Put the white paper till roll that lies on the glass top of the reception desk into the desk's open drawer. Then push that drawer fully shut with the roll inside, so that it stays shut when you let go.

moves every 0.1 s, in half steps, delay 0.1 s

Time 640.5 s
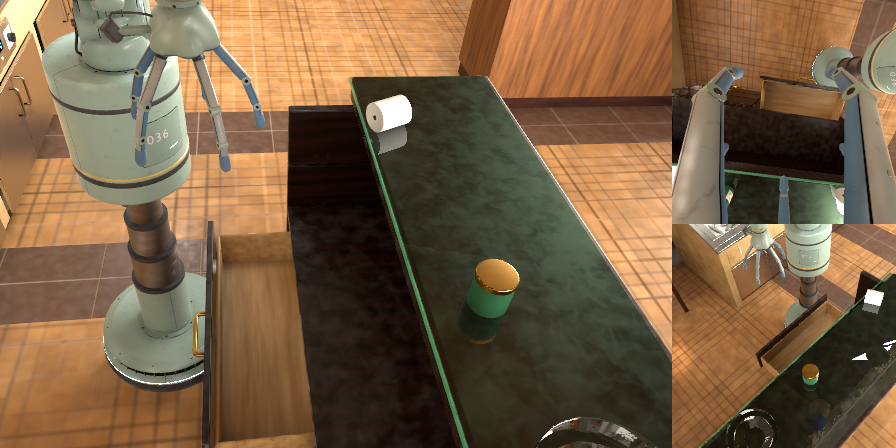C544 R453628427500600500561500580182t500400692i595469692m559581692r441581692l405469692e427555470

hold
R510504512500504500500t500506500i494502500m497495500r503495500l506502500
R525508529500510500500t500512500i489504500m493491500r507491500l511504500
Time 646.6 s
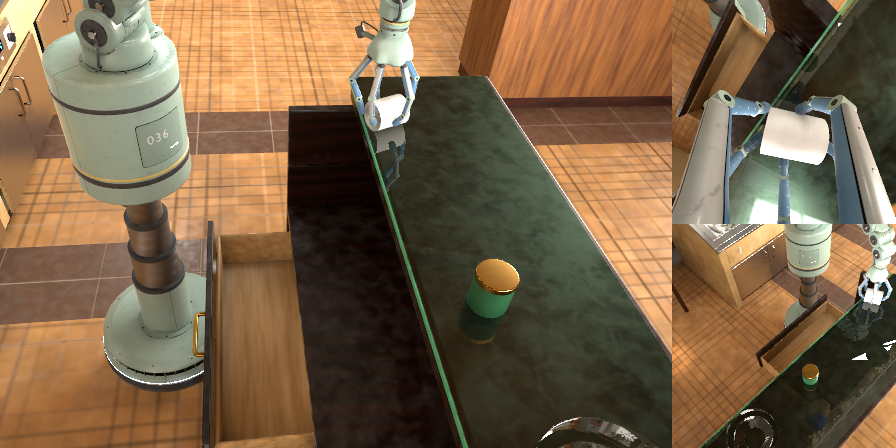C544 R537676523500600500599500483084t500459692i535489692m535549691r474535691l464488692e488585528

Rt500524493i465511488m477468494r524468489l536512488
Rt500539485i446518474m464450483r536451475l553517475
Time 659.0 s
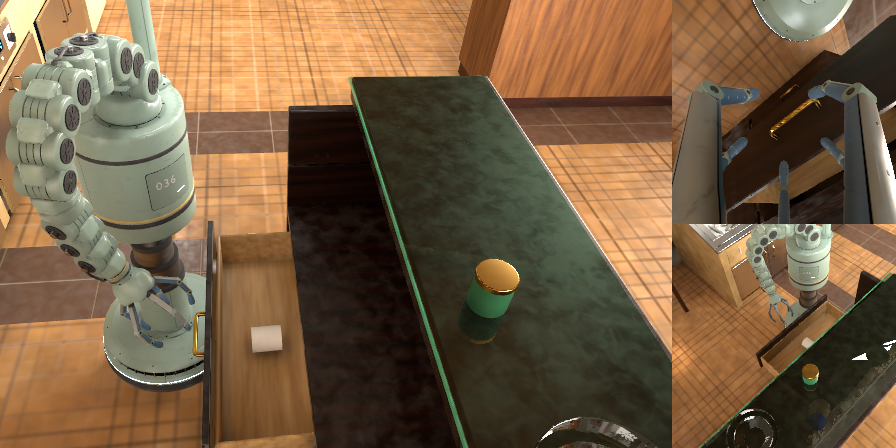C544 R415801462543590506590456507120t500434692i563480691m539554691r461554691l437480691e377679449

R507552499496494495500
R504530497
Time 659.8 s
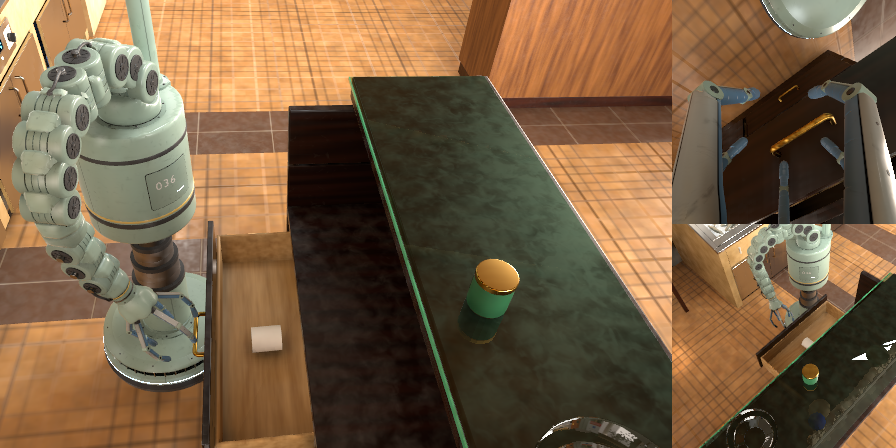C544 R418813462547588507587453513120t500434692i563480691m539554691r461554691l437480691e376692449

R549500506
R562500508
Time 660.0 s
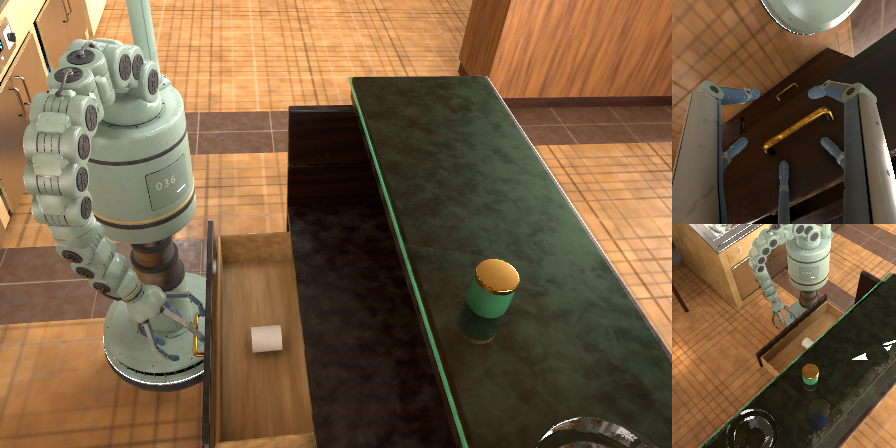C544 R423813463546588507588453513119t500434692i563480691m539553691r462552691l437480691e382692449

R577502509r497504500
R585502511m503504500r496505500
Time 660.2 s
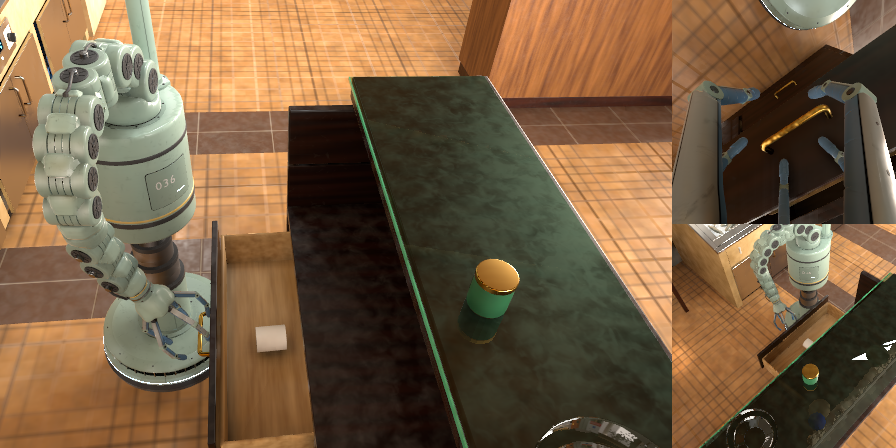C544 R428813464547588507587453512114t500434692i563480691m537550691r464550691l437480691e388692449

R586500512m503505500
R591500512m504506500r495506500
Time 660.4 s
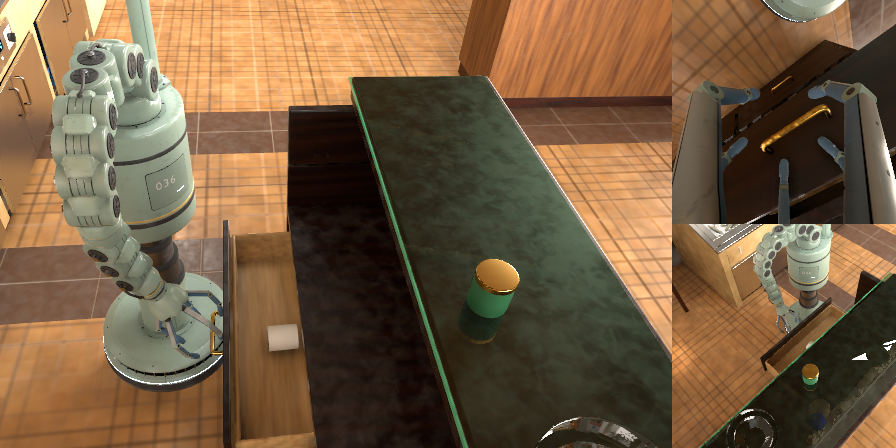C544 R436813465547588507587453512114t500434692i563480691m537550691r464550691l437480691e397692450

R591500512r495507500
R591500512m505507500
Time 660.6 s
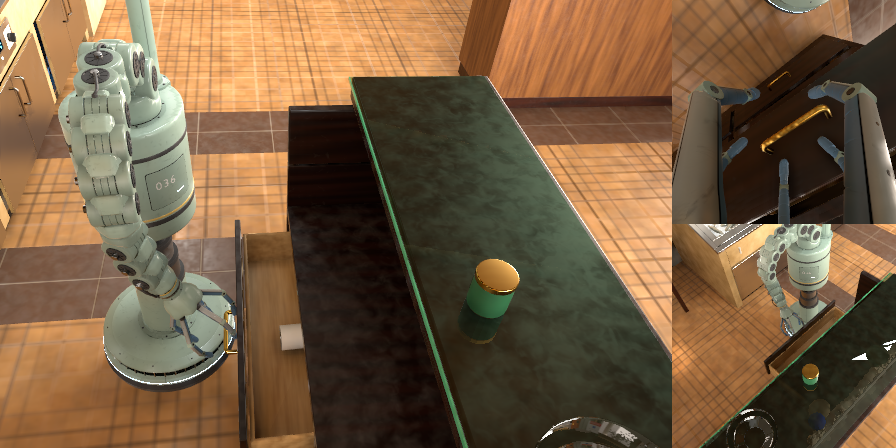C544 R445813466547588507588453512114t500434692i563480691m536550691r463550691l437480691e406692451

R591500512m505508500r494508500
R589500511m506508500
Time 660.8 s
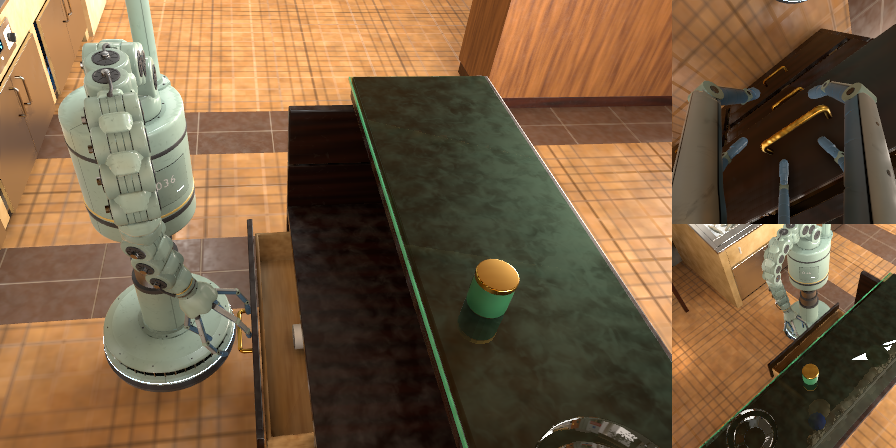C544 R456813468546588507588453512115t500434692i563480691m537551691r463551691l437480691e421692455

R585500511r494509500
R571500511m506508500
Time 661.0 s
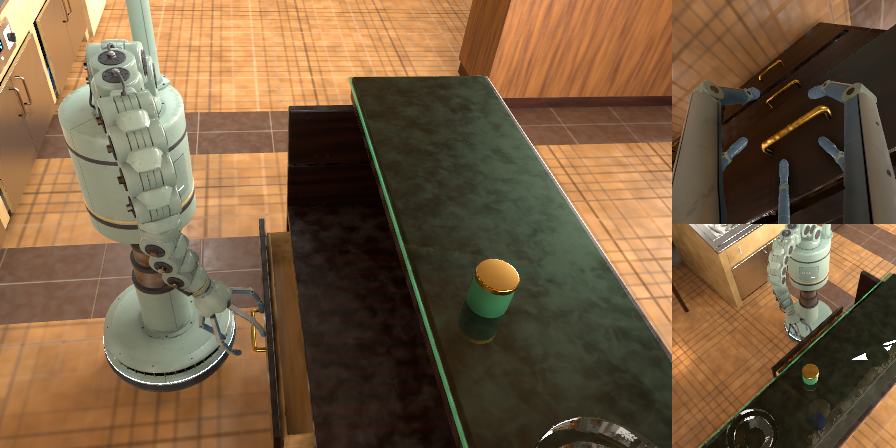C544 R464813469546588507588453512116t500434692i563480691m537552692r463551692l437480691e429691458

R557500508r494509499
R546500507m506508499
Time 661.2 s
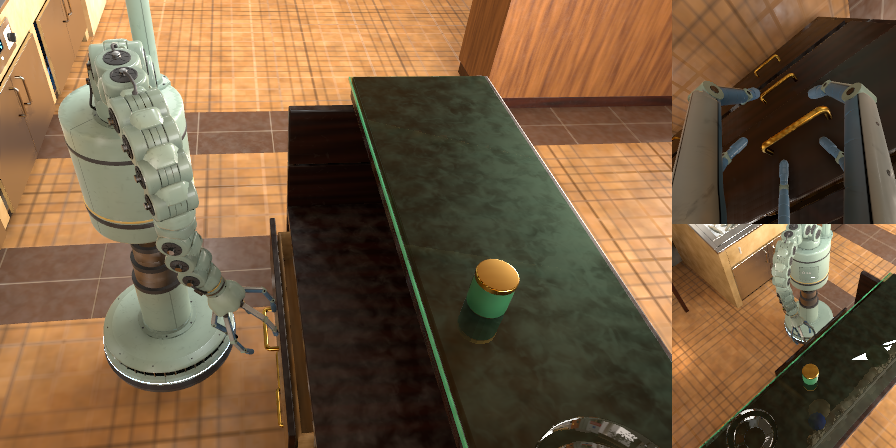C544 R469813470546588507588453512118t500434692i563480691m538553692r462552692l437480691e431691459

R540498506r494508499
R538498505
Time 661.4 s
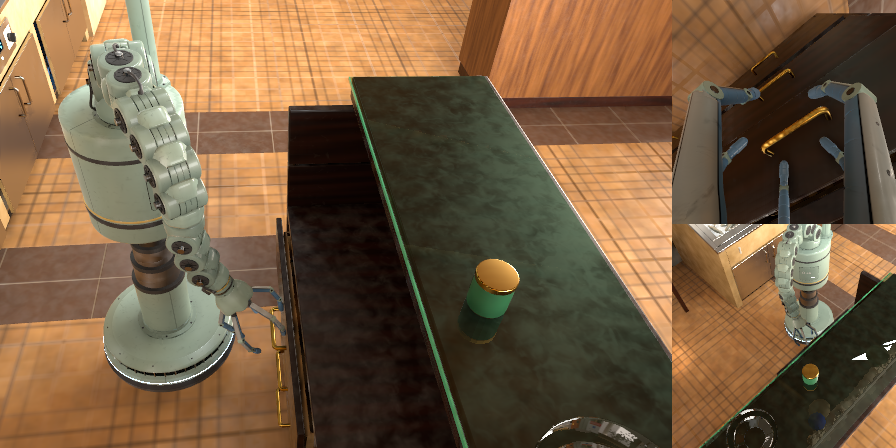C544 R474813471546588507588453512120t500434692i563480691m539554692r461554691l437480691e436691462

R535498503
R526498502
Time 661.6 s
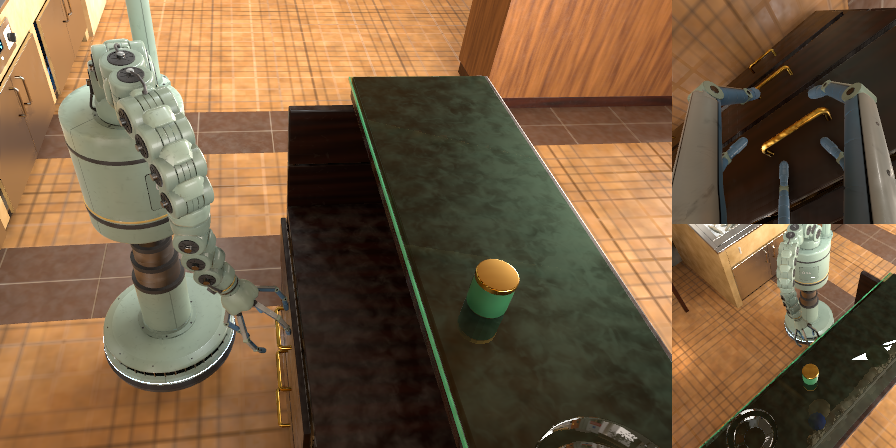C544 R477813471546588507588453512120t500434692i563480691m539554692r461554691l437480691e438691462

hold
hold
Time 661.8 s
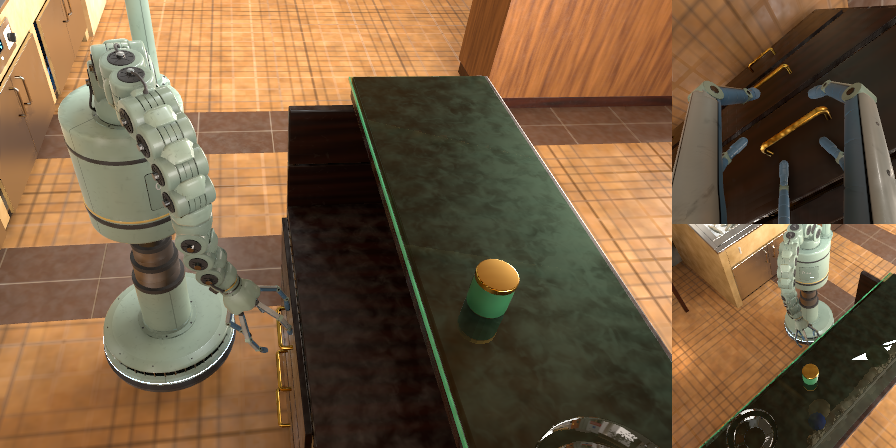C544 R477813471546588507588453512117t500434692i563480691m538552691r462552691l437480691e438691462

Rm507510500r492511500
R518498500t500498499i502499500m509512499r491513499l498499500
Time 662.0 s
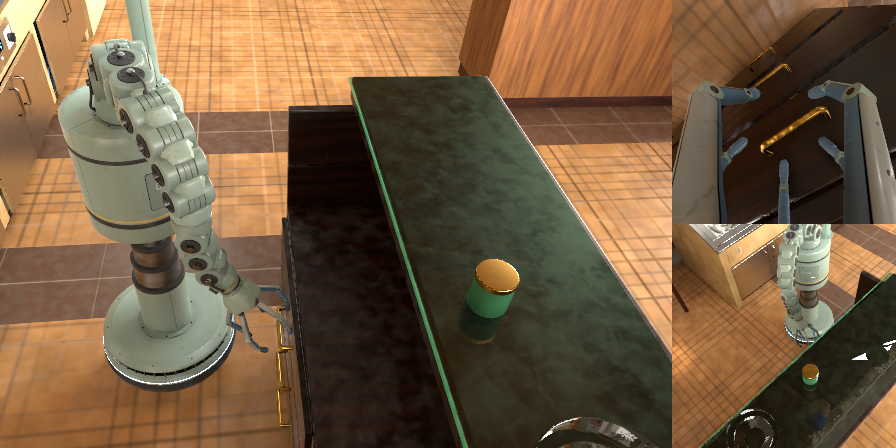C544 R477813471547588507587453512116t500434692i563480691m537551691r463551691l437480691e438692462

R499496497t500492500i507498500m513518499r487518499l493498500
R476494494t500487500i512496500m518525497r482525497l488496500
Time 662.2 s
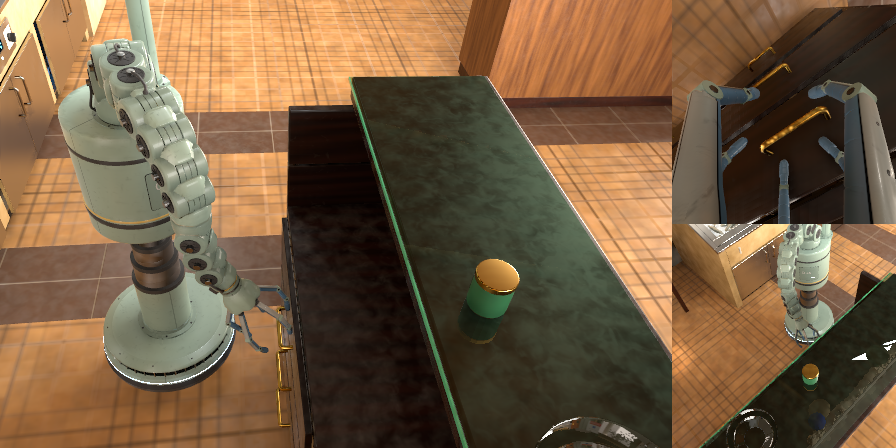C544 R477813471547588507587453512118t500433691i564479691m538552692r462552691l436479691e438692462

R447488490t500484500i515495500m521529495r479530495l485495500
R425482487t500484500i516495500m519526494r480527494l484495500
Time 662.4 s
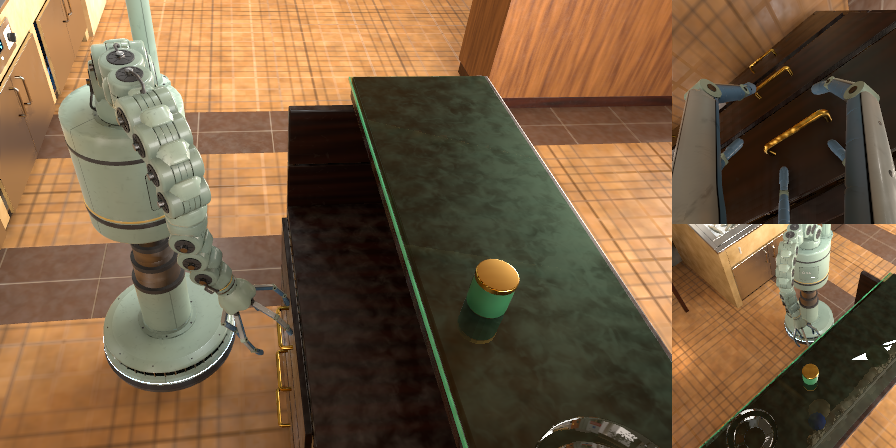C544 R471812470547588506587453512165t500420692i575475692m555575689r445575689l425475691e433690460

R414472488t500487501i516495500m506509500r493510500l484495500
R415464489t500486500i514495500m500499504r501499504l486495500
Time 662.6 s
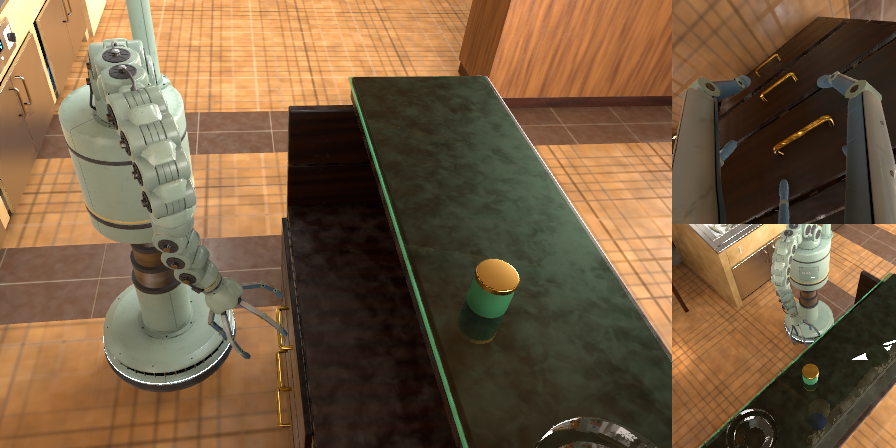C544 R462809469547588506587453513182t500409692i587472692m564588687r436588687l413472691e425688457

R426458486m496494505r505493505
R436460493m497496503
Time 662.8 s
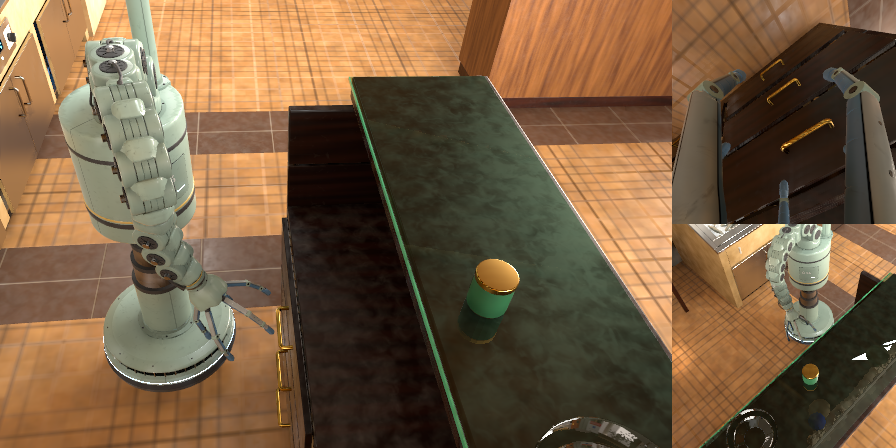C544 R456806468547588506587453513182t500403692i594470691m561584690r438585690l406470691e421686455

R454468493t500499500
R469478495
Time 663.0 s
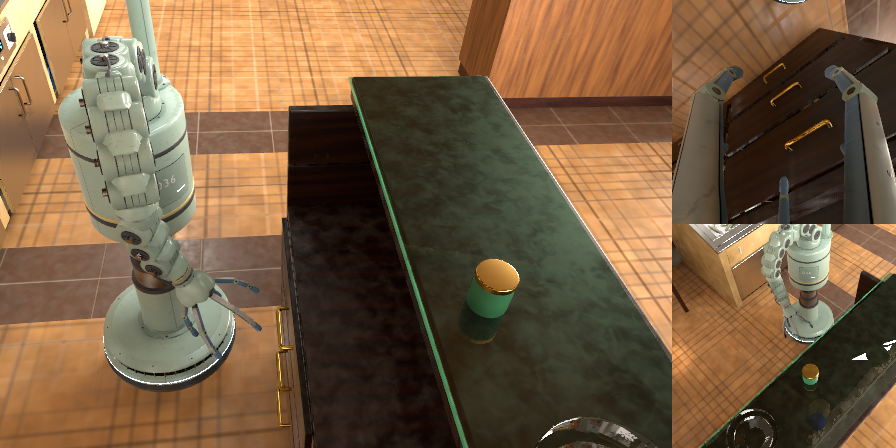C544 R449801467547588506587453513182t500400691i595469691m559582692r441582691l405469691e412680452

R485490499
R495496502
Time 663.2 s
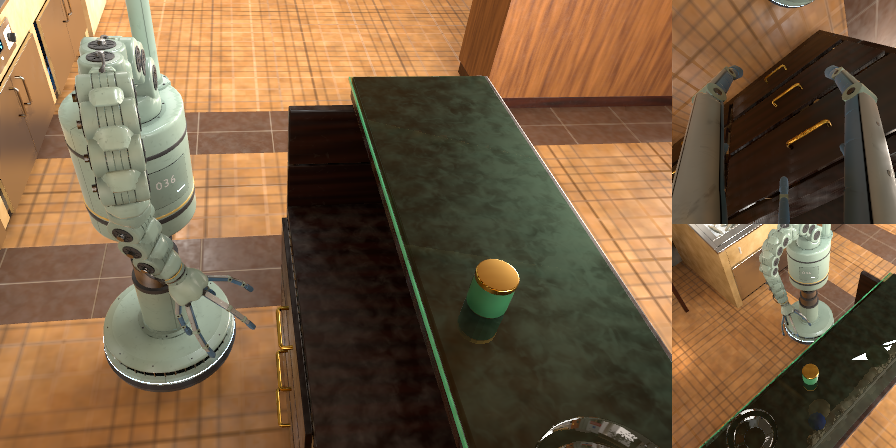C544 R447800466547588506587453513182t500400692i595469692m559582692r441582691l405469691e411679452

hold
hold
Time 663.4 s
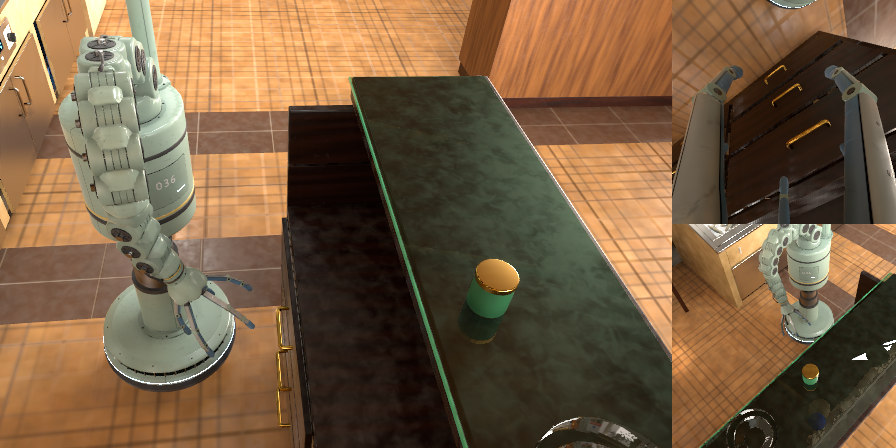C544 R447799467547588507587453513182t500400692i595469692m559582692r441582691l405469691e410678452

hold
hold
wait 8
